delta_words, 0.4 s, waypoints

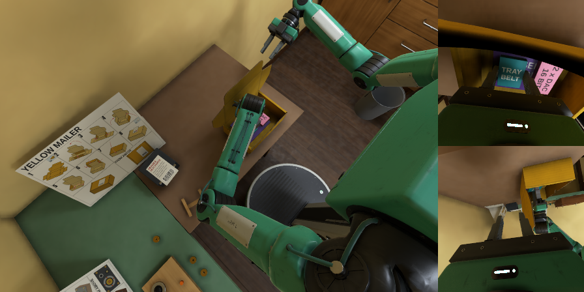R 164 718 628, -59 51 -62, 72 0 -69, 36. L 82 863 353, 0 100 1, 70 0 72, 54. Base. Camera 1694, -5 95 30, 100 6 0

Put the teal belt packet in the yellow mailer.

R right 0 tipaway 0 open 18 L left 1 down 2 near 1 tipaway 0 open 17 B500500500
